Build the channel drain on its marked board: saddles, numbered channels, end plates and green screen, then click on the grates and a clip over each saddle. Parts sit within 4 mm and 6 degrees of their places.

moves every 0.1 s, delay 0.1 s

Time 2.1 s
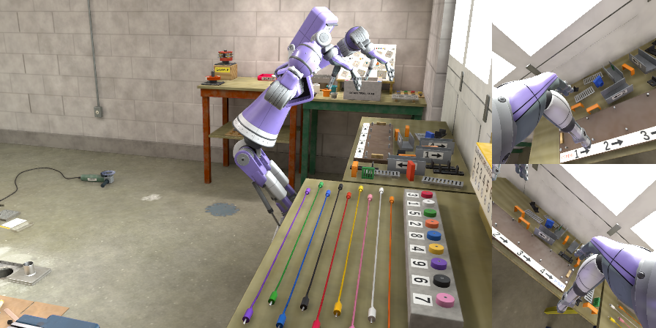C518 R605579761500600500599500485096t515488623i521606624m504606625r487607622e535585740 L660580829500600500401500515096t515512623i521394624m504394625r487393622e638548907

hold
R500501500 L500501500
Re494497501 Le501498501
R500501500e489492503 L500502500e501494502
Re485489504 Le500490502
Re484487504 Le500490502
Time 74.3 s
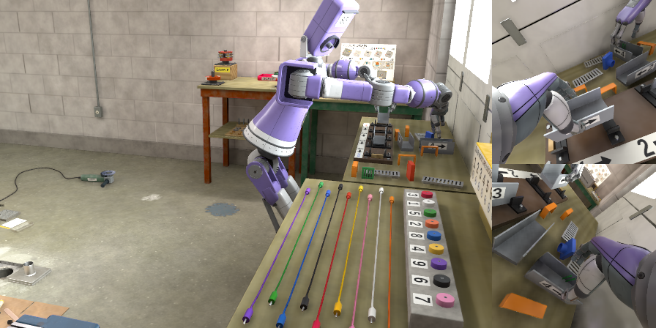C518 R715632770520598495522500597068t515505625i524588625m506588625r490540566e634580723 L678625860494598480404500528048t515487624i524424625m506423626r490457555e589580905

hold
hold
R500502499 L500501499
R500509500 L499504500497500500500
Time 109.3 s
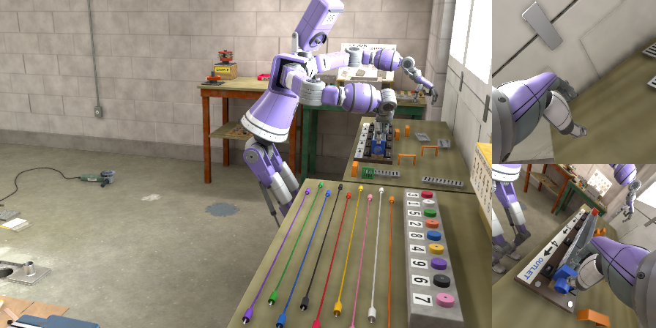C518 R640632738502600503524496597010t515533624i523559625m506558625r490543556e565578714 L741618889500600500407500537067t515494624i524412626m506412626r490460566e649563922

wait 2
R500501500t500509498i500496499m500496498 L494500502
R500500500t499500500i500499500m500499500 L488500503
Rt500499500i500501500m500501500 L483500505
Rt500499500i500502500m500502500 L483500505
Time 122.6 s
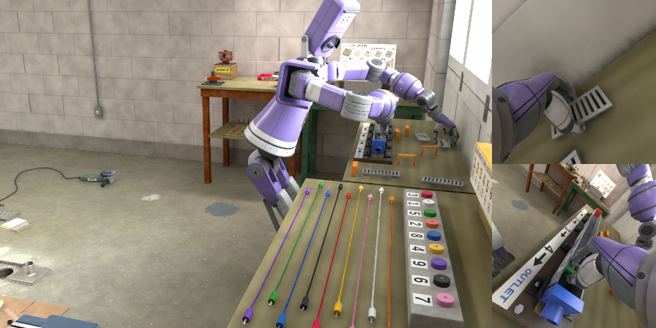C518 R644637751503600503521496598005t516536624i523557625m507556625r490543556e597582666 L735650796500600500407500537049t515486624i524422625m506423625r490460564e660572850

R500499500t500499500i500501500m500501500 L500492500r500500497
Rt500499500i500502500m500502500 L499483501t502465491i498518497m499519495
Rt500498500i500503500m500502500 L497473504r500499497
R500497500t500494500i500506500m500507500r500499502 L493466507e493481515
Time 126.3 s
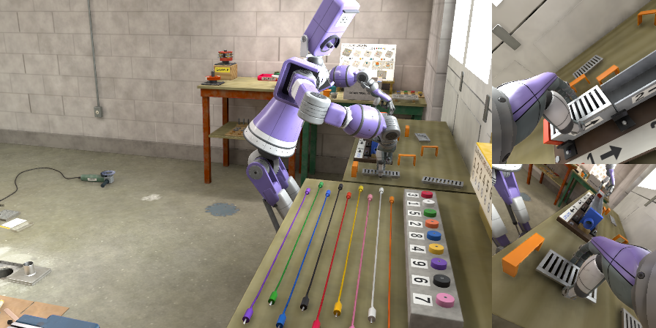C518 R631650691501600500528499596052t515512625i524578625m506579625r490540566e559581655 L678631860501600500404501529047t515486624i523424625m506424625r490457556e588587901

Rt500507499i500498500m500497499 L499513501
Rt501521497i499491499m500492498r500500497 L499509501
Rt502534492i499484497m500487495 L499504501
Rt502535491i499484497m500484495r500500497 L499504501
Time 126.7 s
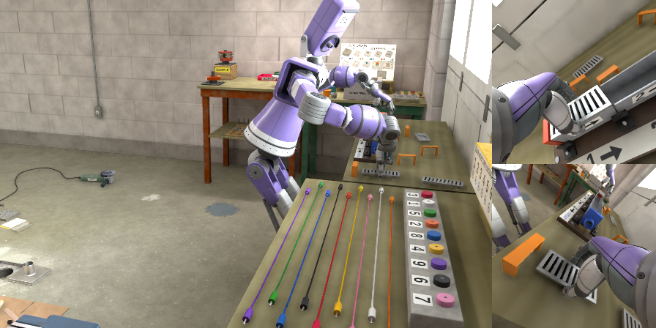C518 R631650691500600500528500596049t515514624i524577625m506577625r490540565e559581654 L678631860501600500404501529047t515487624i523424625m506424624r490457556e588588901

Rt503535491i498481497m500482495r500500497
hold
Rt503535491m499482495r500500497
Ri499482496r500500497 L499504501
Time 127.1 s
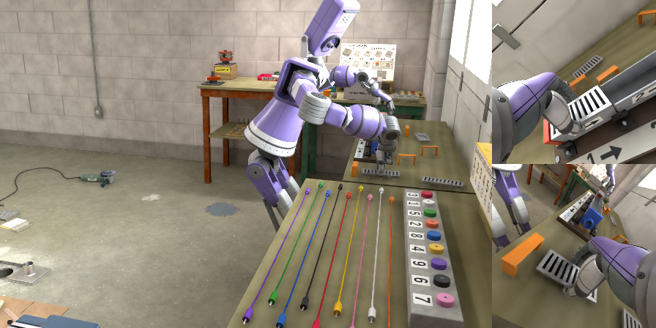C518 R631650691500600500528500596048t515514624i523577626m507577625r490540561e559581654 L678631860501600500404501529047t515487624i523424625m506424625r490457556e588588901

L499501501
Rr500501497 L499497500
R500500500 L500497500
hold
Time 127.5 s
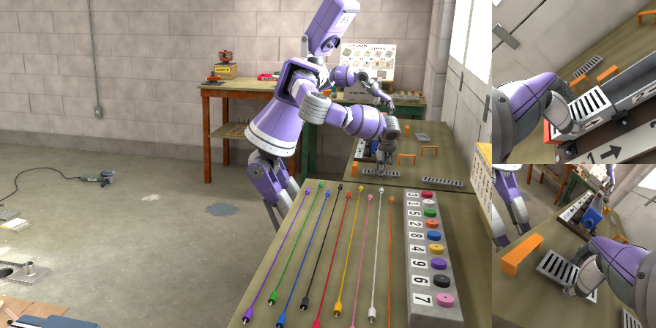C518 R631650691500600500528500596048t515514624i524576625m506576625r490541558e559581655 L678630860500600500404500529047t515486624i523424625m506424625r490457556e588588901

Rt503536490r500501499
hold
L500499500
L500496500
L500492500
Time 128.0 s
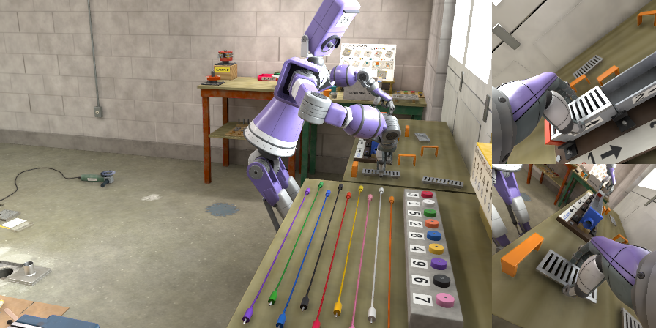C518 R631650691500600500528500596048t515514624i524576625m506577625r490542556e559581654 L678630860500600500404500529047t515486624i523424625m506424625r490457556e588587901

L499490500
L500491500
L500495500
hold
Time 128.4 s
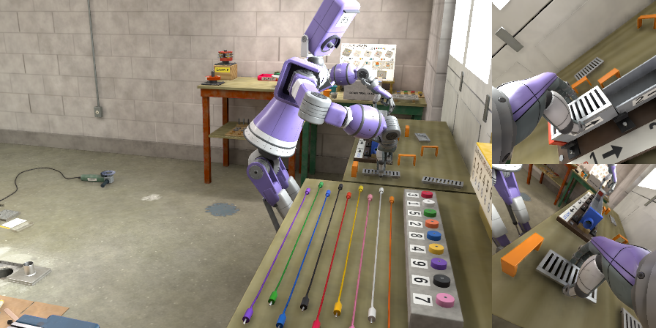C518 R631650691500600500528500596048t515514624i524576625m506577625r490542556e559581654 L678626860500600500404500529047t515486624i523424625m506424625r490457556e589587901

hold
hold
L500502500500500499500
L500505500500500498500
L499507500
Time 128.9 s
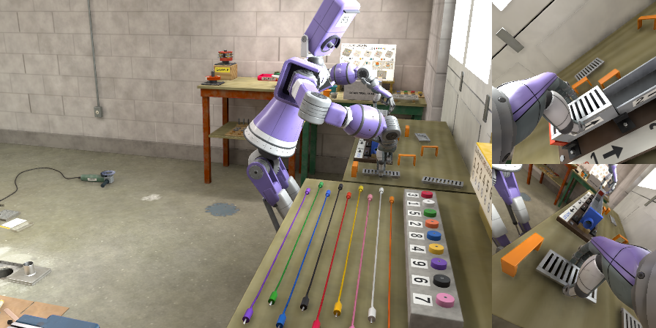C518 R631650691500600500528500596048t515514624i524576625m506577625r490542556e559581655 L678627860501600500404501529047t515486624i523424625m506424625r490457556e588587901

L499508500e498505499
L500509500
L501510500
L500510500
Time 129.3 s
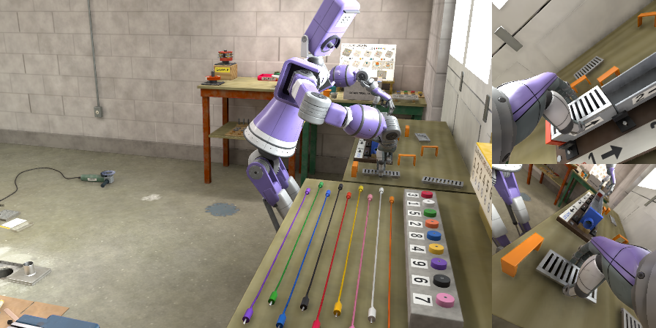C518 R631650691500600500528500596048t515514624i524576625m506577625r490542556e559581654 L678630860501600500404501529047t515486624i523424625m506424625r490457556e587588901

L499510500
L499512500
L499514501
L499514501
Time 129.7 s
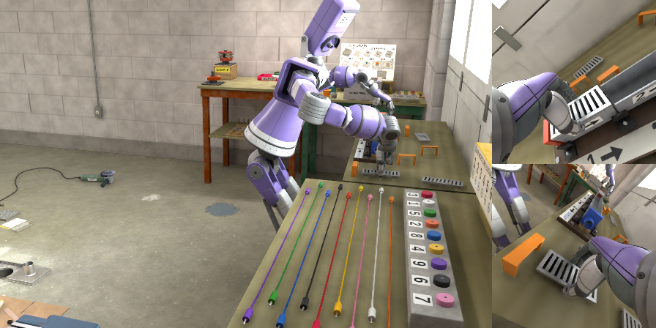C518 R631650691500600500528499596048t515514624i524576625m506577625r490542556e559581655 L678631860503600500404503529047t514486624i523424625m506424625r490457556e587588901

hold
L499509501
L499505501
L499505501
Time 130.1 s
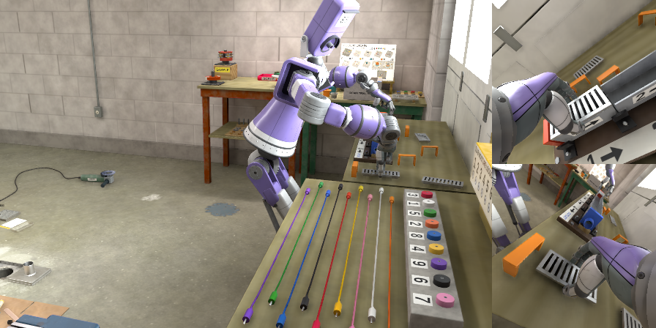C518 R631650691500600500528500596048t515514624i524576625m506577625r490542556e559581654 L678631860502600500404502529047t514487624i523424625m506424625r490457556e588588901

hold
hold
L499501501
L499497501
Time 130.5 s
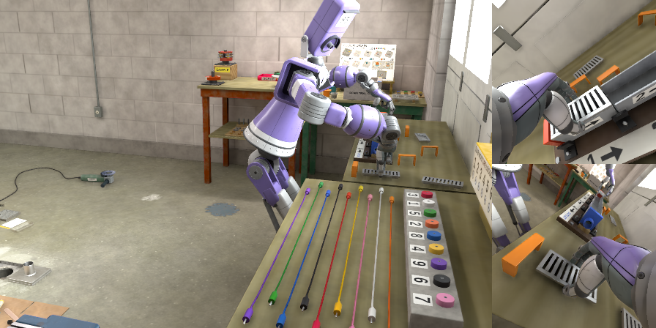C518 R631650691500600500528500596048t515514624i524576625m506577625r490542556e559581654 L678631860502600500404502529047t514486624i523424625m506424625r490457556e587588901

Rt504536490i498482496m500483495r500501499 L499497500
hold
hold
hold
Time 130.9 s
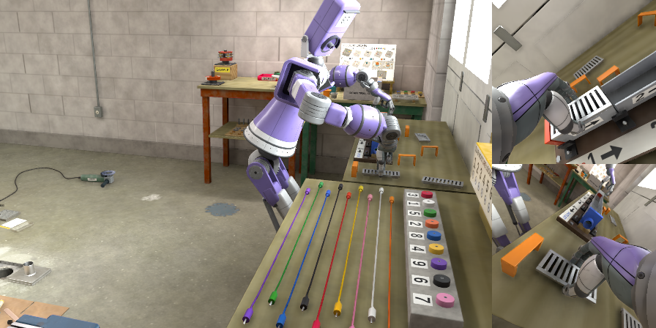C518 R631650691500600500528500596048t516514624i524576625m507577625r490543555e559581654 L678630860502600500404502529047t514486624i523424625m506424625r490457556e587588901

R500492501 L500501500t502472494i499513497m500513496
R500483501 L500502500t501490499i500504499m500505499
R501472504500504500500 L500502500t500501500i500499500m500499500
R502466508500508500500 Lt500501500i500499500m500499500
R504463517500513500500 Lt500501500i500498500m500498500
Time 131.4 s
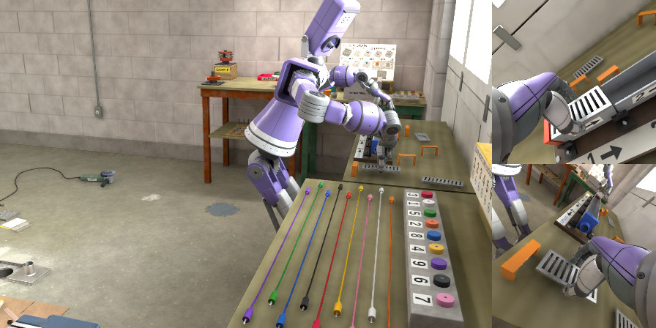C518 R632641692500600500531500595048t516514624i524576625m507577625r490543555e556578654 L678631860502600500404502529051t514489624i523423625m506423625r490457556e587587901

R507463526500517500500e497489500 L500498500t500501500i500498500
R509469534500519500500e503490500 L500487500t500504500i500495500m500495500r500500501e500503500
R511476540501520500500 L503475498t500508500i500490500m500490500r500501505e506501500
R511484545501521500500 L517477487500499500500t500506500i500492500r500503506e526489500
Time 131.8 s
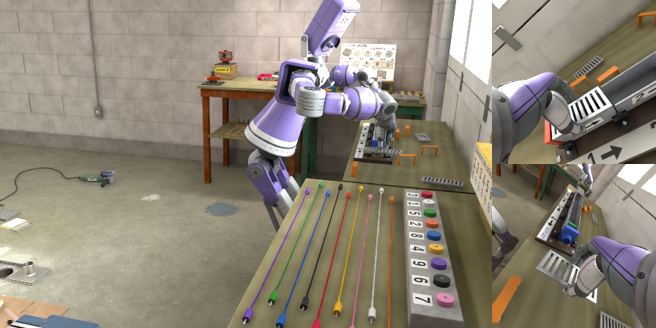C518 R635628703500600499553500585048t516514624i524576625m507577625r490543555e557575654 L678627860502600500404502529057t514491624i523419625m506419625r490457556e588588901

R512488547501521500500 L533485474500498500500t501502500r500502507e545476499
R513494548501520500500 L543495465500497501500r500501505
R513497546501520501500 L544499464500496501500r500500504
R512498547501520500500 L544500463500496500500
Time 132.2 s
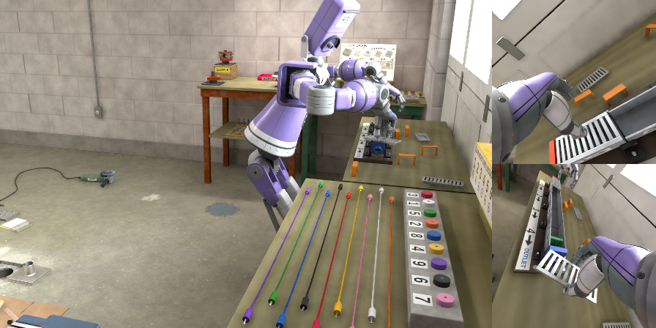C518 R640623723500600500575500566048t516514624i524576625m507577625r490543555e571574655 L691622849500600500403500526068t515495624i523412625m506412625r490460564e610576899

R512499547501520500500 L544502463500497500500
R512500548501521500500 L545506463500497499500e554472471
R513500548500521500500 L544513465500497499500e550477467
R513500548500520499500 L537525471500497499500e543486466
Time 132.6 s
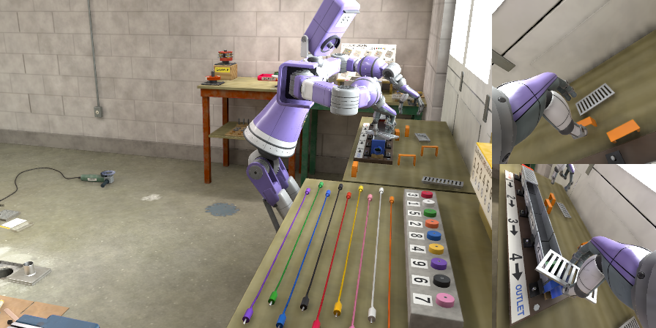C518 R645623743500600500591500542047t516514624i524576625m507577625r490543555e596576665 L710623834500600500402500521068t515495624i523412625m506412625r490460566e632564887

R512500547501520500500e561502545 L528537478500497500500e534500470
R512499548501521500500e558500554 L517539487e522511480
R512499548500520500500e551500559 L507534495e511515491
R512500548500519500500e544502563 L501521500
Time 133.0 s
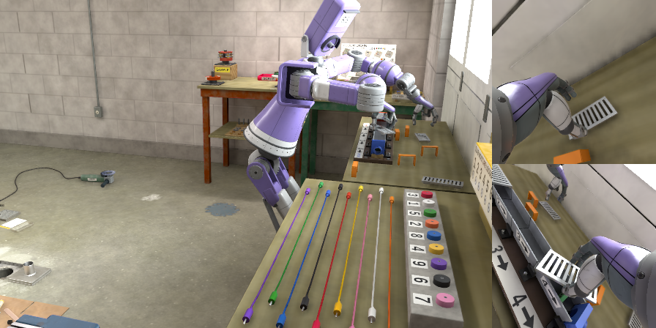C518 R650623762500600500599500514047t516514624i524576625m507577625r490543555e620576686 L720637825499600500402499518068t515495624i523412625m506412625r490460566e643567878

R512499548500520499500e537501565 L500508501
R511500547500520499500e529499565
R511500545500518500500e521489562
R509506537500515500500e513491551
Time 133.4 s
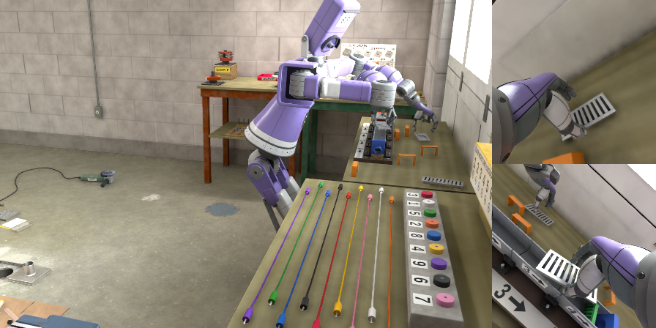C518 R655623782500600500599500485047t516514624i524576625m507577625r490543555e633575713 L720641825500600500402500518068t515495624i523412625m506412625r490460566e643568878

R506510527500512500500e507499538
R503508514501507499500
R501503504
R500500500500500500500
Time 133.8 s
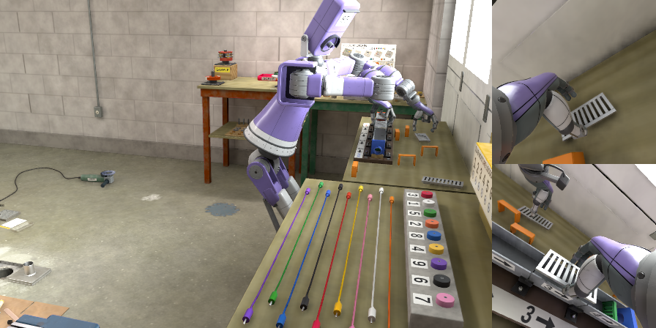C518 R657626792500600500596500471047t516514624i524577625m507577625r490543555e635575723 L720641825500600500402500518068t515495624i523412625m506412625r490460566e643568878

R500500500
R500500500
L500501500
R499503500500499499500 L500508500500499500500
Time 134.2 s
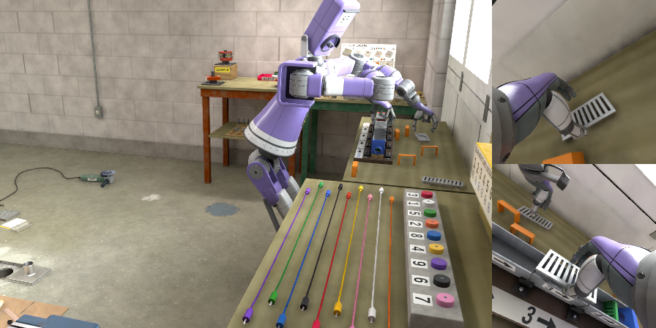C518 R657626792500600500596500471047t516514624i524576625m507577625r490543555e635575723 L720641825500600500402500518068t515495624i523412625m506412625r490460566e643568878

R499506500 L500515500
R500508500500500499500 L500519501
R500509500 L500517501t500497500i500503500m500503500
R500509501 L500512500t500495500i500505500m500505500
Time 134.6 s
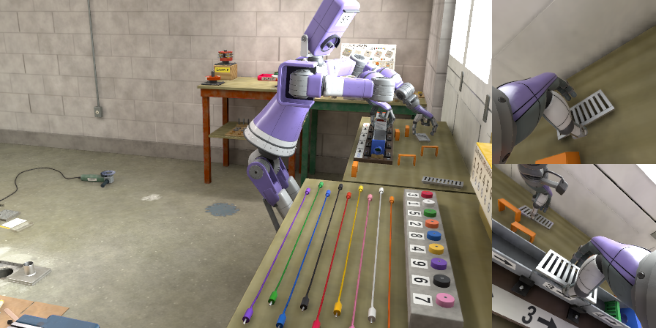C518 R657628792501600500596499472047t516514624i524577625m507577625r490543555e635577723 L720647826500600500402500517068t515495624i523412625m506412625r490460566e644570876

R500510501 L500507499i500505500
R500510500 Lt500496500i500505500m500505500
R499511500 L500501500t500496500i500505500m500505500
R500513500 Lt500496500i500505500m500505500
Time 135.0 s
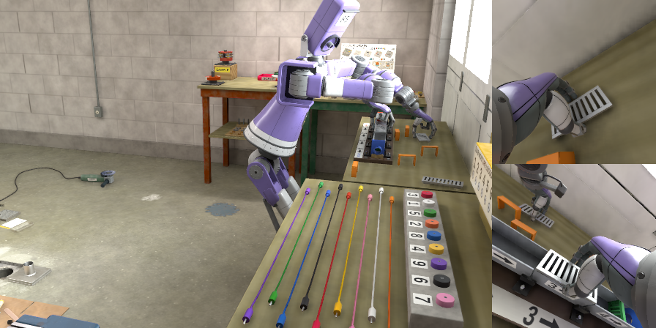C518 R657631792502600500596498472047t516514624i524576625m507577625r490543555e635578723 L720649825500600500402500517056t515490624i523419625m506418625r490460566e644571876

R500514500t502536490e500511499 Lt500496500i500505500m501505500
R500514500e499514499 Lt500501500i501500500m501505500
Re499511500 Lt500499500i501500500m500501500
R499508500 Lt500486498i500506499m500505498r500500499
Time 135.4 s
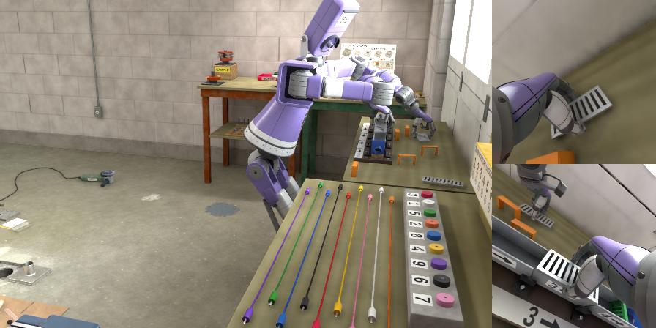C518 R657632792503600501596498471047t515514624i524576625m507576624r490543555e634580723 L720649825500600500402500517052t515489625i524422625m507422626r490460566e644571876

R499504500e500507499 Lt502471495i499513498m499510497r500500497
R499504500 Lt503464491i498517497m499516495
Lt503466492r500500497
Lt503465491i498519496m500518495r500500497
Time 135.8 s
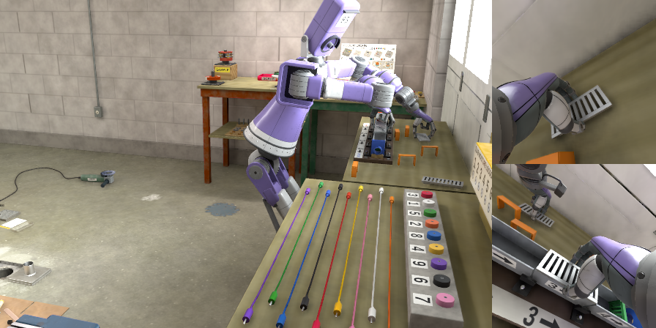C518 R657631792502600500596498471047t515514624i524576625m507576625r490543555e635582723 L720650825500600500402500517048t515485624i524422625m506422625r490460563e644572876

hold
R499504500 Lr500500497
R499501500
R499497500 Lr500499497
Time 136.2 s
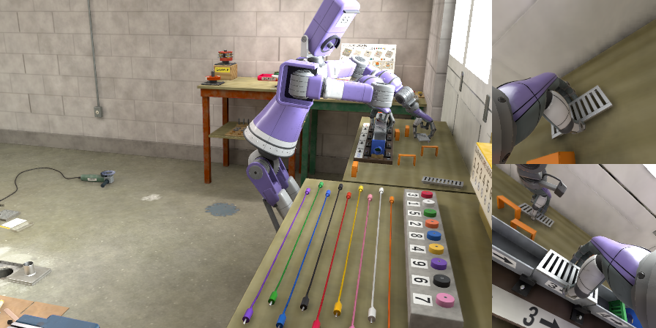C518 R657631792502600500596498471047t515514624i524576625m507576625r490543555e635582723 L720650825500600500402500517047t515486625i524423625m507423625r490460560e644572876

hold
R500498500
Lr500499498
hold
Rt502528495i499487498m499487497 L500499500
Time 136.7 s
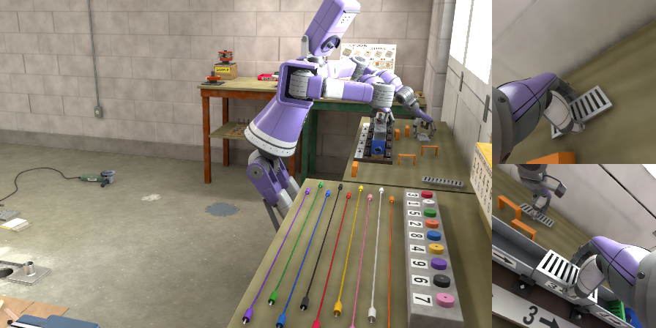C518 R657630792502600500596498472048t515514624i524576625m507576625r490543555e635581723 L720650825500600500402500517047t515486625i524423625m507423625r490458556e644571876

R500501500t500510499i500496499m500495499 L500492500
R500502500t500499500i500501500m500501500 L499484500500501500500
Rt500499500i500501500 L498478500500507500500
Rt500499500i500502500m500502500 L497475500500514500500e492490508
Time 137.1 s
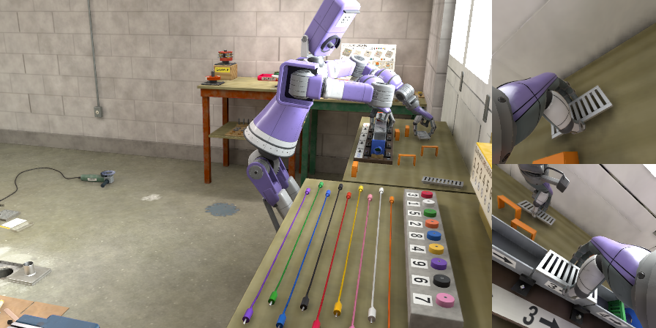C518 R657631792502600500596498472052t515511624i524577625m507578625r490543555e635582723 L719644825500600500402500521047t515486625i524423625m507423625r490458556e643570878

Rt500499500i500502500m500502500 L495476500500522500500e492490508
R500498499t500496500i500505500m500505500r500500501 L493478500500528500500
R500487497500501500500t500492500i500509500m500510500r500498505 L492480501500531500500
R501475493500504500500t500494500m500508500r500499505e501478497 L490481501500532500500
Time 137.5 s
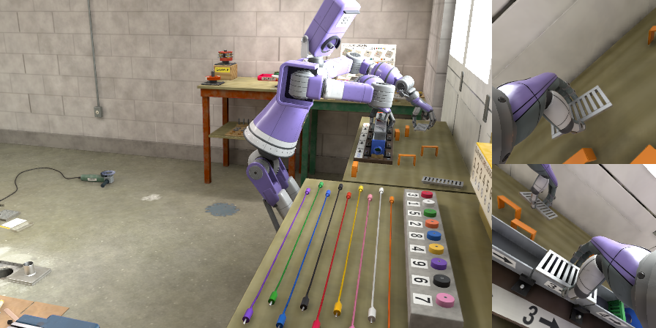C518 R657629791502600500596498471061t515507624i524583625m507583625r490543557e635581723 L717635825501600500416500555047t515486625i524423625m507423625r490458556e639567882

R504469481500510500500t500498500r500499505e500461490 L488483500500532500500
R507469467500516500500r500499505e496451482 L486485500500532500500
R508478455500519500500r500499505e491452473 L484487500500532501500
R509488449500520501500r500499504e487455469 L483488499500532500500
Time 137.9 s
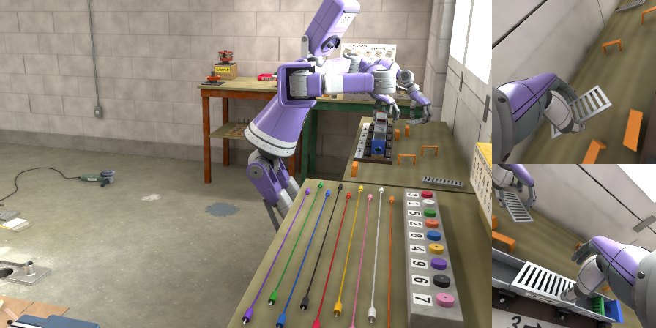C518 R660617779502600500588498453068t515505624i524587625m507588625r490541564e633563716 L711628826500600500449500586047t515486625i524423625m507423625r490458556e638567883

R510496447500520501500e486469469 L482491499500531500500
R510498446500520500500e487487469 L481492500501531500500
R510500446500520500500e487496468 L480492500500532500500
R510502445500520501500e485490471 L479496500500532501500
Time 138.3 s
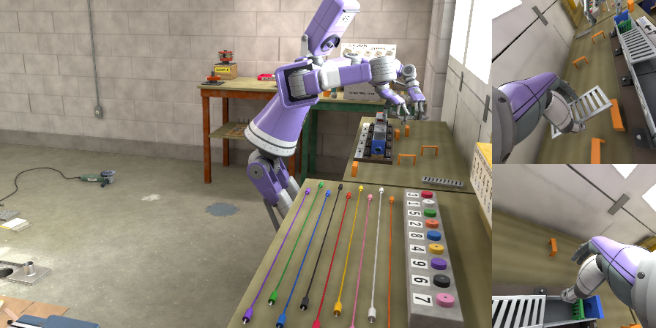C518 R664616757501600500571499430068t515505624i524587625m507588625r490540566e627555703 L703624826501600500491500600047t515486625i524423625m507423625r490458556e639568882

R511499445499520501500e484481476 L479496500500532501500
R510499445499520500500e482482477 L479497500501532500500
R510501446500520500500e484494476 L479500501501531500500
R510500446500520500500e485499477 L479500500500531501500
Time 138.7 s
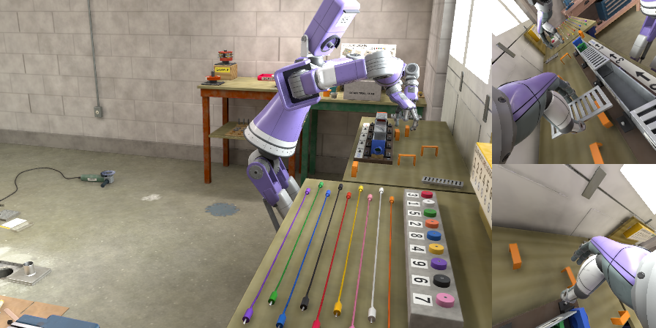C518 R668616734501600500548500412068t515505624i524587625m507588625r490540566e620549692 L694623826501600500537500593047t515486625i524423625m507423625r490458556e642568879

R510500446500519501500 L479500500500531501500
R510500447499519500500 L480500501501531500500
R510501447499520500500 L479500501501531500500
R510500446500520500500 L479500500500531501500
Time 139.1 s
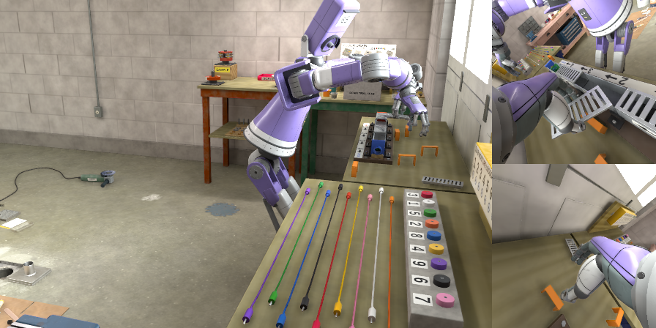C518 R672616712500600500521500402068t515505624i524587625m507588625r490540566e615552684 L686623826501600500573500568047t515486625i524423625m507423625r490458556e644568876

R510501444500520500500e491504488 L479500500500532501500
R510502446500519500500 L479500500500531500500
R510505448499519500500 L479500500500530500500e503496496
R510510447499520500500 L478500500501531501500e503497496
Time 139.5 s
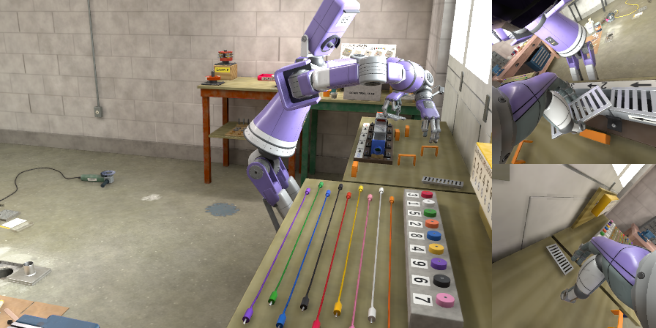C518 R676617688500600500492500400068t515505624i524587625m507588625r490540566e613554680 L677623826500600499596500528047t515486625i524423625m507423625r490458556e646567874

R509518451500520499500 L480500500501531501500e503497496
R509526455500519499500 L480502500500530501500e503498496
R507535462499519500500 L482505500500529500500
R506541472499518500500 L485510501500525500500
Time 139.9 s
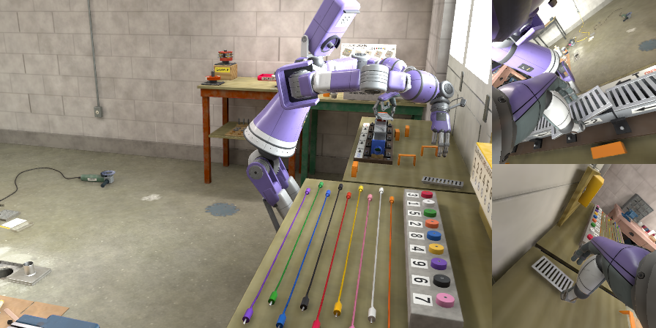C518 R680627669500600501465501406068t515505624i524587625m507588625r490540566e616563682 L668624826500600500599500485047t515486625i524423625m507423625r490458556e647567873

R504543484499512500500 L491508501500516501500
R502535493499505499500 L497503500
R501519499 Lt503464490i499517497m499516496r500499500
hold
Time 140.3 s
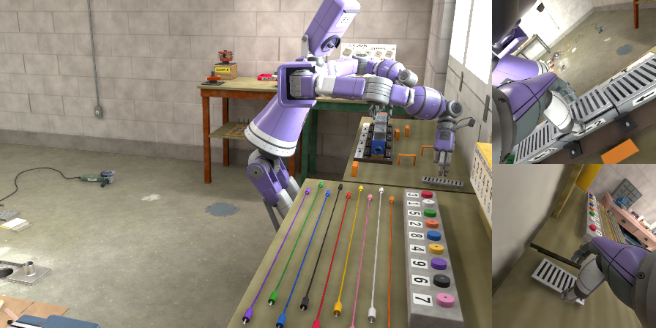C518 R681641665500600500454500411068t515505624i524587625m507588625r490540566e620573685 L666626826499600500596501471047t515486625i524423625m507423625r490458556e647568872

R501500501
hold
R500502500 Lm499518495
R500508500 L501502500
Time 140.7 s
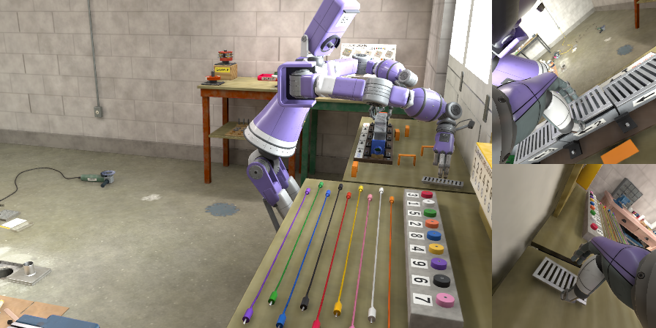C518 R681641665500600500455500411068t515505624i524587625m507588625r490540566e620573685 L666626826499600500596501471047t516485624i525423625m506422625r490457556e647568872

R500516501 L501504500499499499500
R500519501 L501507500
R500516500t500503500i500497500m500497500e503507504 L500508500
R500512500t500505500i500494500m500495500e503504504 L500510500
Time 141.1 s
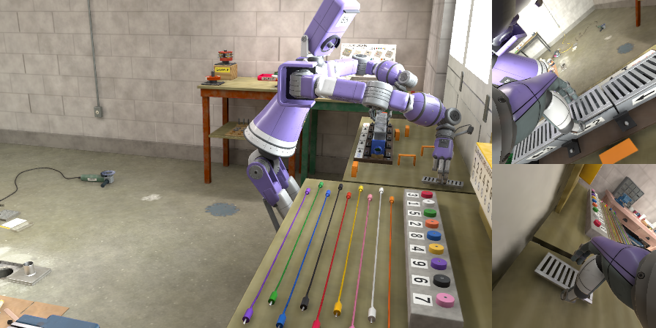C518 R681648665500600500455500411067t515505624i524587625m507587625r490540566e621576687 L667629826500600499596500472047t516485624i525423625m506422625r490457556e647569872

R500507500t500505500 L500510500
R500503500t500505500i500495500m500495500 L500509500
Rt500505500i500495500m500495500 L500511500
Ri500495500m500495500 L500513501
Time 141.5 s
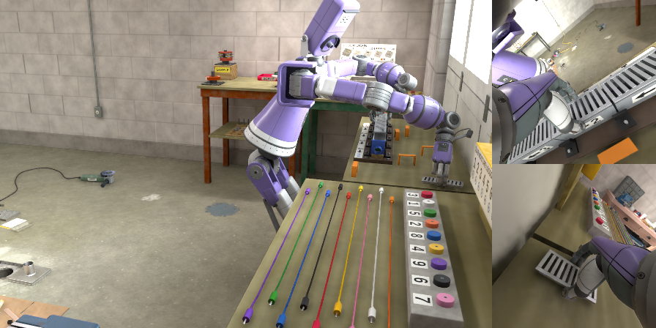C518 R681650665500600500455500411054t515512624i524580625m507581625r490540566e621577687 L666631826500600499596500472047t516485624i525423625m506423625r490457556e648569872

Rt500504500i500495500m500495500 L500515500
Rt500499500i499500500m500495500
Rt500507500i499497500m500497500 L501513500
Rt501521497i499491499m499492498r500500498 L501508500
Rt502534493i499485498m499487496r500500497 L501504500
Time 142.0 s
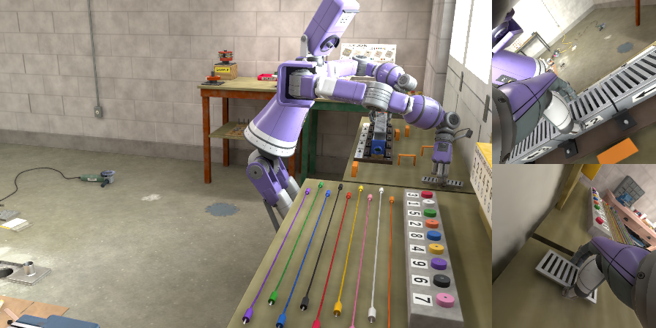C518 R680650665501600500455500411051t515512625i523578625m507577626r490540566e621577687 L666632826500600499596500472047t516486624i525424625m506424624r490457556e648570872

Rt502535491i499483497m499485495 L501504500
Rt503536490i498481496m500482494r500500497
Rr500500497
hold
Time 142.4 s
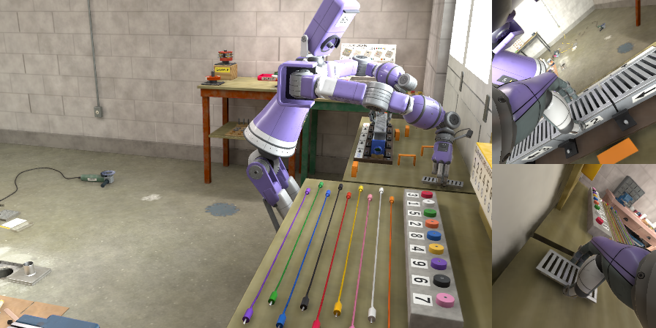C518 R681650665500600500455500411048t515515624i524577625m506577625r490540562e621577687 L666631826500600499596500472047t516486624i525423625m506423625r490457556e648570872

Rr500500497 L500504500
L500501500
L501498500
Rr500501498 L501497500
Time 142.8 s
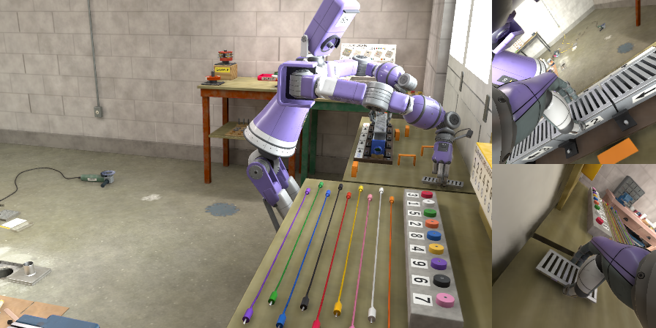C518 R681650665500600500455500411048t515515624i523577625m507577625r490540559e621577687 L666631826499600499596500472047t516485624i525423625m506423625r490457556e647570872

L500498500
hold
Rr500501499
L500499500
L500496500
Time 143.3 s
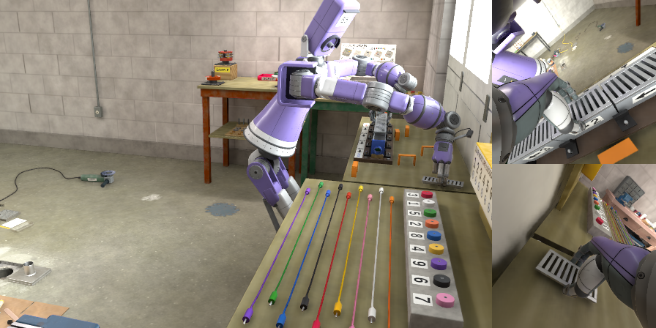C518 R681650665500600500455500411048t515515624i523577625m507577625r490542557e621577687 L666630826500600499596500472047t516486624i525423625m506423625r490457556e647569872

L500492500
L500490500
L500491500e499493501
L500494500
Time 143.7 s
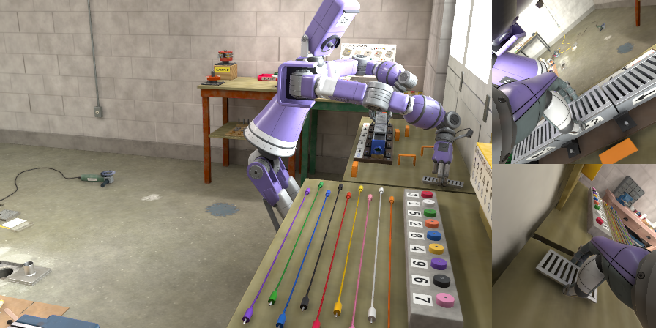C518 R681650665500600500455500411048t515515624i523577625m507577625r490542556e621577687 L666627826500600499596500472047t516486624i525423625m506423625r490457556e647568873

hold
hold
hold
L500503500500500501500
